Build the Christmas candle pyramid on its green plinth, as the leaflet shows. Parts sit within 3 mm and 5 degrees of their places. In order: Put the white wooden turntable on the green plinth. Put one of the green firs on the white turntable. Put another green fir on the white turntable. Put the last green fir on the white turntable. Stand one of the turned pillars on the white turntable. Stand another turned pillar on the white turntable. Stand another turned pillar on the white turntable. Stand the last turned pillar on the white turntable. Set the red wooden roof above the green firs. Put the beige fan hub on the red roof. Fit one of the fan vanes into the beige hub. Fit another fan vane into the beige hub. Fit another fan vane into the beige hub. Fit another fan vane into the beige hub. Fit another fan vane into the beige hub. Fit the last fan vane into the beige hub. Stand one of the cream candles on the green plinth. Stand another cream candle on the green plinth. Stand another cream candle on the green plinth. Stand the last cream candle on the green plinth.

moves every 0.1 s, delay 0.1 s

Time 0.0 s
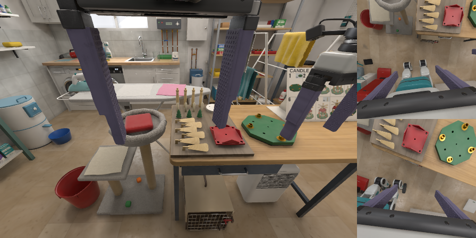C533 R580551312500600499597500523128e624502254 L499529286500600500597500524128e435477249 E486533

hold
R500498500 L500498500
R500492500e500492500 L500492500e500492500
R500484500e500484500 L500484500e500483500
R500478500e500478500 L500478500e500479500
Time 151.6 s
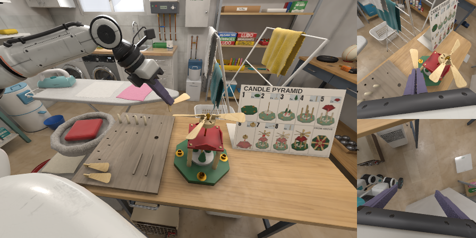C539 R618598200499600500585500448128e592512133 L497565353550583523568479430003e393529310 E531539

L554482485499486496500
L550486481499492497500
L545491478499497498500e537477512
L532498481e527484507
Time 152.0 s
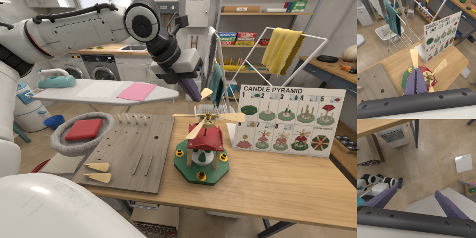C539 R618598200499600500585501448128e592512133 L519558346549582530578474443003e410516320 E531539

L519504487e516492504
L509504493
hold
L500501500500500500500
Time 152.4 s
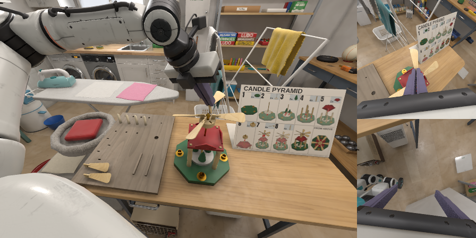C539 R618598200499600500585501448128e592512133 L527558341550581530578474443003e419511322 E531539

hold
hold
L499502501
L499503501
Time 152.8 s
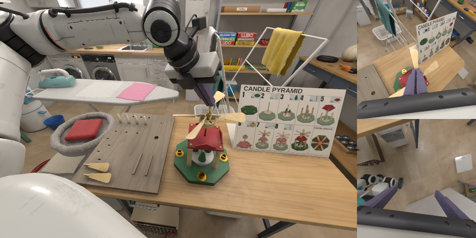C539 R618598200499600500585501448128e592512133 L527559341550581530578474443003e419512322 E531539

L500504501
L500505501
L500505500
L500504500
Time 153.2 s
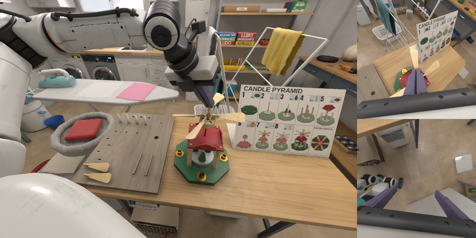C539 R618598200499600500585501448128e592512133 L527561342550581530578474443003e419512322 E531539

L500504501
L499503501501500500500
L500502500503500503500
L501501499505500506500
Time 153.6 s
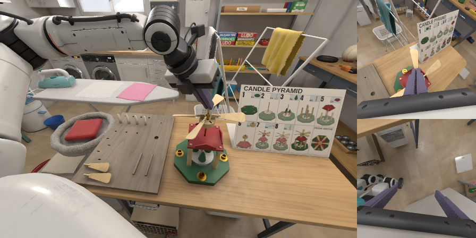C539 R618598200499600500585501448128e592512133 L527562342549581531578475443003e419513322 E531539

L503500498506499508500
L503500498506499508500
L502501499506499508500
L502503499505499508500
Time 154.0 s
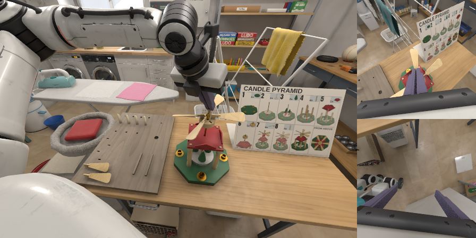C539 R618598200499600500585501448128e592512133 L528562341539583539581489442003e426508323 E531539

L502503499505500507500
L502503499502500505500
L501504500499500503500
L501505501497500502500
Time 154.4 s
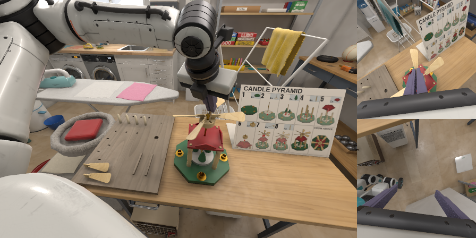C539 R618598200499600500585501448128e592512133 L529564341531585543581500442003e433505323 E531539

L501505501497500502500
L501503501
hold
L500501500
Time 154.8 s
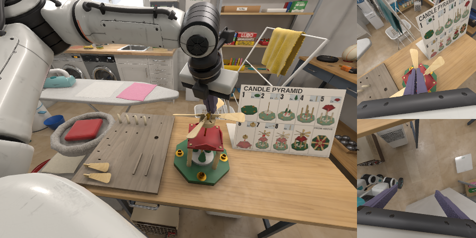C539 R618598200499600500585501448128e592512133 L529565341529587540581500442003e435505323 E531539

hold
hold
L500500500
L500500500500500500511
hold
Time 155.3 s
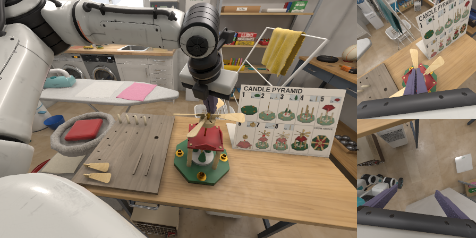C539 R618598200499600500585501448128e592512133 L529566341529587540581500442003e435505324 E531539

hold
hold
hold
hold
L497492497e497494496
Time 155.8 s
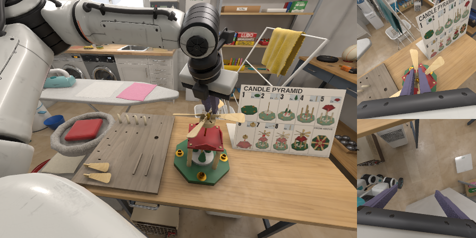C539 R618598200499600500585501448128e592512133 L529566341529587540581500442014e435505324 E531539

L494484493e494491494
L489480490e489492494
L483481489500502500500e482496494
L469486489500506500500e464505492
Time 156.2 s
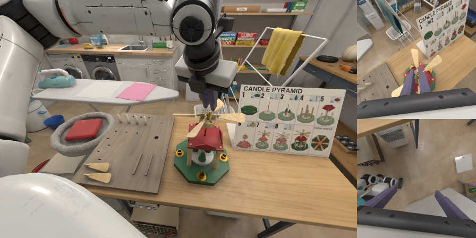C539 R618598200499600500585501448128e592512133 L525559338530587540581500441014e432503322 E531539

L455492489500510500500e448516490
L446500490500514501500e439529487
L444508491499516501503e437539481
L444514491499517501500
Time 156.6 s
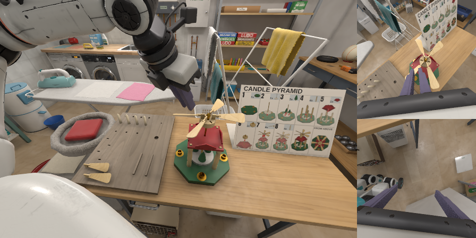C539 R618598200499600500585501448128e592512133 L506557333536586535570500428014e411509317 E531539

L444518492499518501500
L445521493499519502500
L446523493500520502500
L446525493500520501500
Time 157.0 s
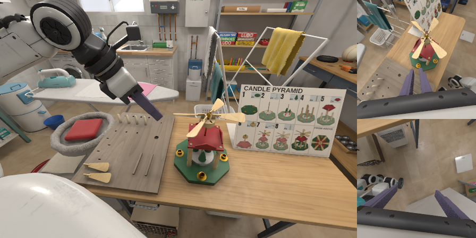C539 R618598200499600500585501448128e592512133 L482564330544587523547500412017e386532303 E531539

L446527493500520501500
L447529494500520502500e485541456
L448531494499519502500e493536463
L448532495499518502500
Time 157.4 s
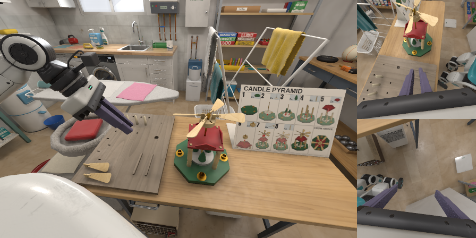C539 R619598200499600500585501448128e592512133 L459576327549587510519500402017e375554282 E531539

L448533495500517502500
L449534495500516502500e495507467
L449535495500513502500e494495468
L450535497500508502500e495495470
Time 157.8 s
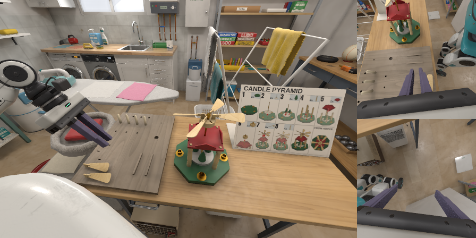C539 R619598200499600500585501448128e592512133 L436590324549587497494500400017e373563267 E531539

L451536498500504501500e496493474
L455535498e497494477
L459532498
L469525499
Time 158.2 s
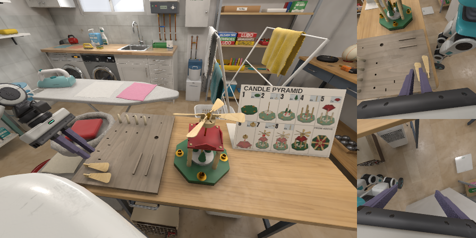C539 R618598200499600500585501448128e592512133 L416605323549587494488500401017e372560255 E531539

L480517499
L491509499
L498503500
hold
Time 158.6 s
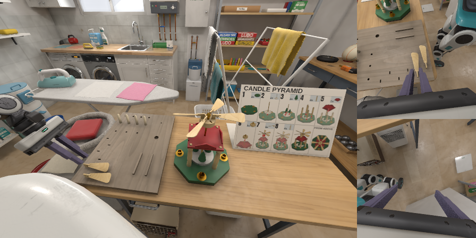C539 R618598200499600500585501448128e592512133 L409612323548587494488500401017e372560252 E531539

hold
hold
hold
L499507500
L499514499
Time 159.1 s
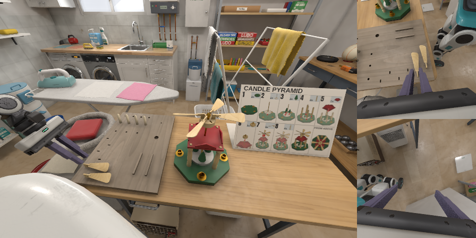C539 R618598200499600500585501448128e592512133 L409612323548588494488500401017e372560252 E531539

L499517499
L499515500e502506498
L500509500
L500503500
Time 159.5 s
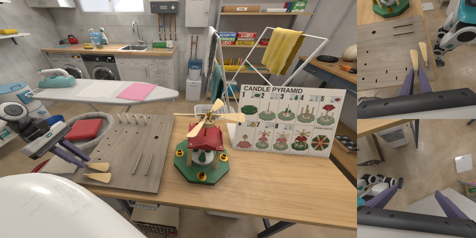C539 R618598200499600500585501448128e592512133 L408618323548588494488500401017e372562252 E531539

hold
L500500500500500501483
hold
hold
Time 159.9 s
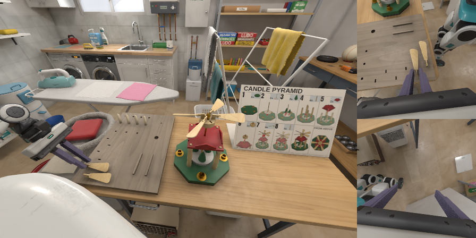C539 R618598200499600500585501448128e592512133 L408619323548588494488500401017e372562252 E531539

hold
hold
hold
L500491500
L501481501500499500500
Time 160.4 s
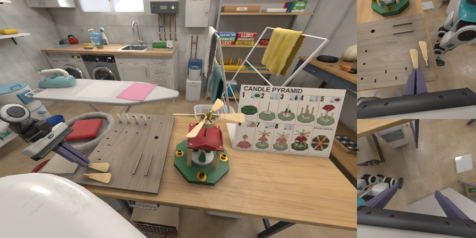C539 R618598200499600500585501448128e592512133 L408619323547588494488500401003e372562252 E531539

L507470504499495500500
L514463508499489500500
L522456512498484500500e499497509
L528451514497480499500
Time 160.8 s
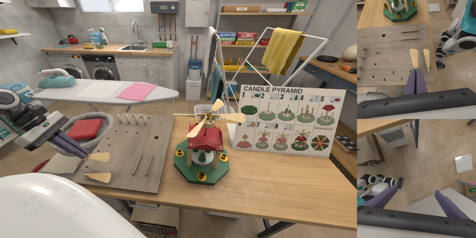C539 R618598200499600500585501448128e592512133 L412605325547588499500499400003e372559252 E531539

L533451515497477499500
L536453515497475499500
L539454515497473498500e499490523
L541457515497472497500e501489529
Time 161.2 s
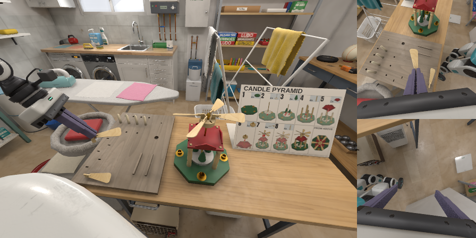C539 R618598200499600500585501448128e592512133 L427583332545589512536495407003e371555259 E531539

L543460514497471497500e503484535
L545463513497470497500e505482540
L547467511497470496500
L549470511498471496500
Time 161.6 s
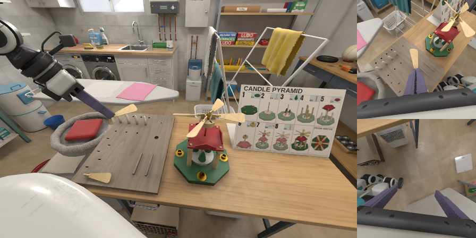C539 R618598200499600500585501448128e592512133 L446566338539588528572490432003e372549275 E531539

L550474510498471496500
L552477508498470495500
L554482507499470495500
L556486505500471496500
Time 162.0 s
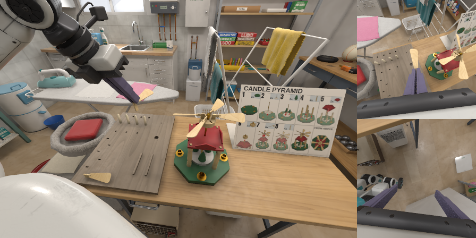C539 R618598200499600500585500448128e592512133 L469555342528587541594484470003e383536300 E531539

L558491504500472496500e565464548
L559495502500473496500e570465538
L559501499501475496500e571465526
L558506498501476496500e568461512
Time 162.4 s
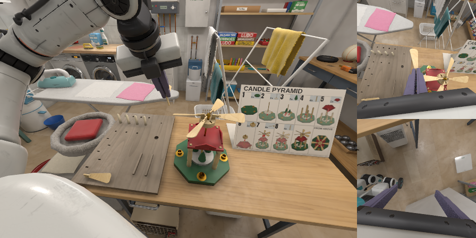C539 R618598200499600500585500448128e592512133 L494552343513586549597480511003e412521322 E531539

L554510497501479496500e564467504
L548513496501483497500e557475498
L536514496501489498500e542486497
L524511497501495498500e525496499
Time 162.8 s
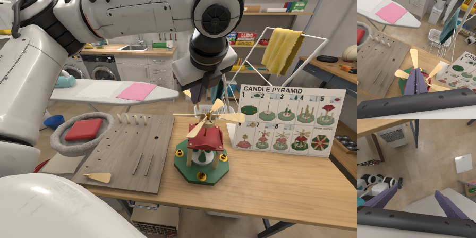C539 R618598200499600500585501448128e592512133 L516556342500585553589476539003e441506325 E531539

L511507498e510500500
hold
L500500500
hold
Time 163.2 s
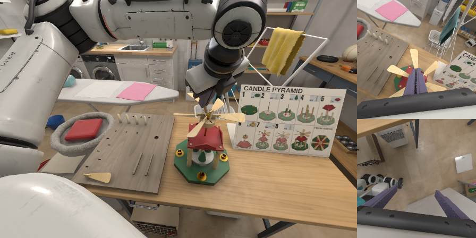C539 R618598200499600500585501448128e592512133 L521559341500585553588475541003e448505324 E531539

hold
L500502500
L499503500
L499504500
L500504500
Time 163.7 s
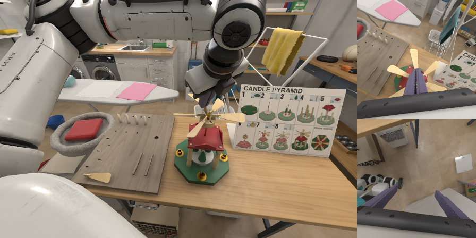C539 R618598200499600500585501448128e592512133 L521559341500585553588475541003e448505324 E531539

L500504500
L500504500501500500500
L499504499
L499504499500500501500
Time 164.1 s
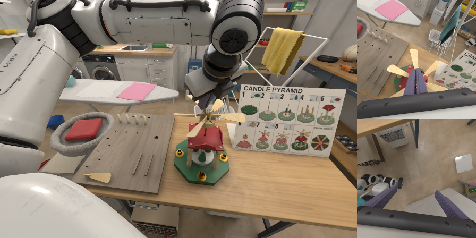C539 R618598200499600500585501448128e592512133 L521561341500584554588474541003e448506325 E531539

L500502500498500504500
L502501501496500507500
L503501501496500509500
L503502501496500509500e518493495
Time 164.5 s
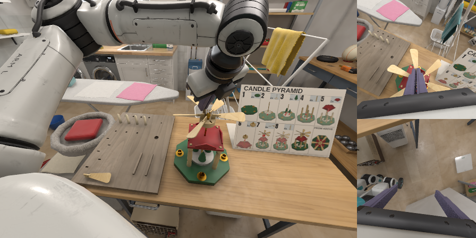C539 R618598200499600500585501448128e592512133 L521562341495586551589481541003e451506325 E531539

L502502501496500509500e517488492
L503501501497500508500
L503502501497500507500e516493493
L502504501498500505500
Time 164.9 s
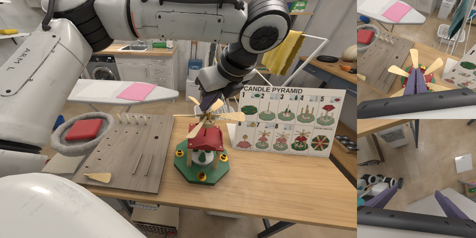C539 R618598200499600500585501448128e592512133 L522563342483587546591495542003e459503322 E531539

L500503501e503495496
L499504500e499496498
L500504500e499498499
Le500501500
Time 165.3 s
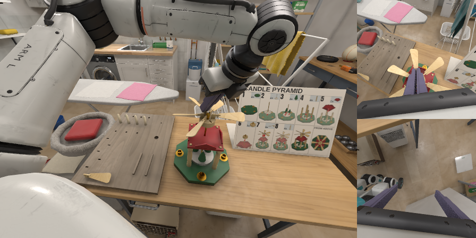C539 R618598200499600500585501448128e592512133 L522565342479587545591500542003e462501320 E531539

hold
hold
hold
L500500500500500500511
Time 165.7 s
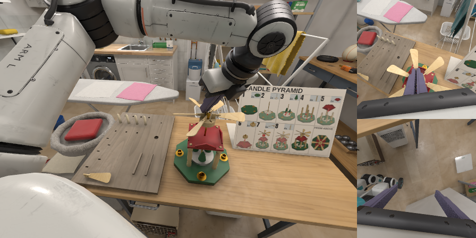C539 R618598200499600500585501448128e592512133 L522565342479587544591500542003e462501320 E531539

hold
hold
hold
hold
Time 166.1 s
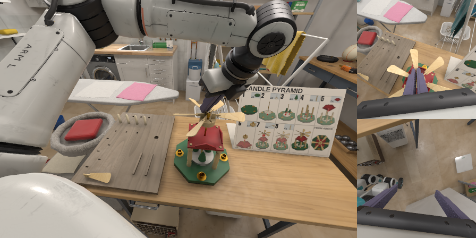C539 R618598200499600500585501448128e592512133 L522565342479587544591500542014e462501320 E531539

hold
L502492496
L503483492
L499478492500503500500e496484491
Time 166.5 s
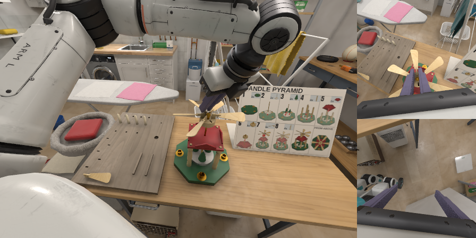C539 R618598200499600500585501448128e592512133 L523563341479587544591500542014e462500320 E531539

L492477495500506500500e485479490
L475476500500511500500e463484495
L459476505500517500500e441494501
L448481506500522500500e425505502
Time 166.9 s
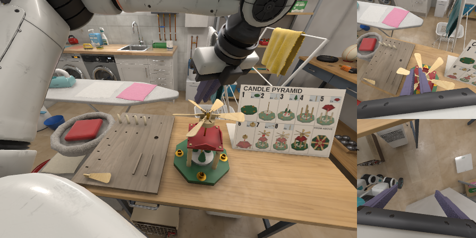C539 R618599200499600500585501448128e591512133 L515553340485587547596500530014e454493317 E531539

L442489505500524500503e418517499
L440498502499526501500e414531494
L441505499499528501500
L442512496499529501500
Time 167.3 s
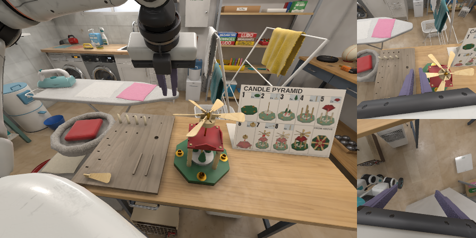C539 R618598200499600500585501448128e592512133 L491549341505587549600499491017e418501316 E531539

L442518494500529501500
L445524491500530501500
L447528489499531502500
L449532486499531502500
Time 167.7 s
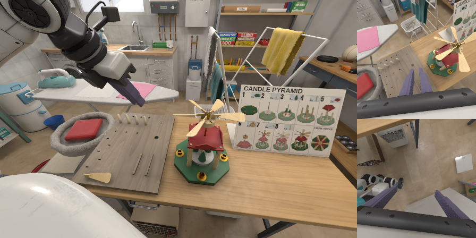C539 R618598200499600500585501448128e592512133 L466558338526587542585499448017e386530302 E531539

L451535484500531501500e481571445
L453539482500530501500e492562446
L456541481499530501500e494540444
L456544480499529502500e492515440
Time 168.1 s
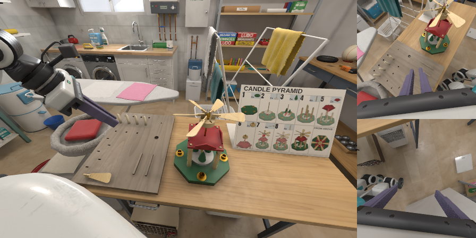C539 R618598200499600500585501448128e592512133 L446573330542587526552500415017e376562278 E531539

L457545479500528502500e492499443
L459546477500527502500e494491451
L462546477500525501500e496486461
L465546478500522501500e498487470
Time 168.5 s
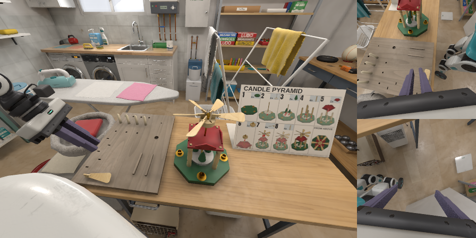C539 R618598200499600500585501448128e592512133 L427593321548587506513500401017e373565254 E531539

L469544479501519501500e499488477
L477535484501512501500e499488484
L486523490500506501500
L493511495
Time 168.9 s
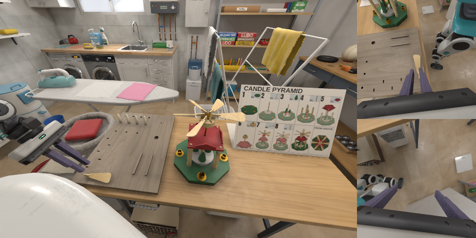C539 R618598200499600500585501448128e592512133 L416610313549587495489500401017e372559243 E531539

hold
hold
L501500500
L501502500
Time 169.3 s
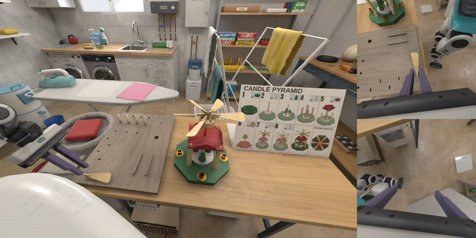C539 R618598200499600500585501448128e592512133 L415612312548588494488500401017e372559242 E531539

L500508500
L500514500
L500516500
L500515500
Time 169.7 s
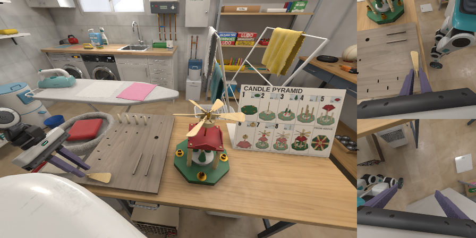C539 R618598200499600500585501448128e592512133 L415616312548588494488500401017e373559242 E531539

L499509500
hold
L500500500
L500500500500500501483
